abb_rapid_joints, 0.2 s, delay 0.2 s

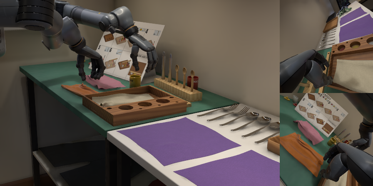R joints 92 31 -94 117 47 -53 76, 430 176 900, 0 0 -100, 67 74 0, 30, tips 17 23 124, 26 70 125, 6 70 125, -15 70 121. L joints 54 72 -56 108 64 -55 34, 639 222 929, 0 0 -100, -94 34 0, 30, tips 17 -24 124, 26 -70 125, 6 -70 125, -15 -70 121. Torso joints 602. Base. Camera 716 -1246 1264, -6 96 -29, 100 6 2
T_ROB_R: MoveAbsJ [91.6,30.9,-94.4,117.1,46.7,-53.3,76.1], vmax, fine, tool0;
T_ROB_R: g_MoveTo 30.2;
T_ROB_R: Set_thumb [16.8,23.5,123.7];
T_ROB_R: Set_index [25.6,69.9,125.0];
T_ROB_R: Set_middle [5.6,70.4,124.6];
T_ROB_R: Set_ring [-14.6,69.9,121.1];
T_ROB_L: MoveAbsJ [53.6,71.7,-55.6,108.3,63.9,-54.6,33.7], vmax, fine, tool0;
T_ROB_L: g_MoveTo 29.8;
T_ROB_L: Set_thumb [16.8,-23.5,123.8];
T_ROB_L: Set_index [25.6,-70.1,124.7];
T_ROB_L: Set_middle [5.6,-69.7,124.7];
T_ROB_L: Set_ring [-14.7,-70.4,121.1];
Set_torso [601.8];
Set_base [0.0,0.0,0.0];

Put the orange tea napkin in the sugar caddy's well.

T_ROB_R: MoveAbsJ [91.2,32.1,-94.5,117.9,46.3,-53.6,76.6], vmax, fine, tool0;
T_ROB_R: g_MoveTo 30.3;
T_ROB_R: Set_thumb [16.9,23.3,123.7];
T_ROB_R: Set_index [25.8,69.9,125.2];
T_ROB_R: Set_middle [5.6,70.5,124.6];
T_ROB_R: Set_ring [-14.3,69.7,121.0];
T_ROB_L: MoveAbsJ [52.8,73.1,-55.2,109.0,64.1,-54.3,34.1], vmax, fine, tool0;
T_ROB_L: g_MoveTo 30.1;
T_ROB_L: Set_thumb [16.9,-23.3,123.9];
T_ROB_L: Set_index [25.5,-70.1,124.7];
T_ROB_L: Set_middle [5.6,-69.3,124.5];
T_ROB_L: Set_ring [-14.6,-70.5,121.0];
Set_base [0.0,0.0,1.7];
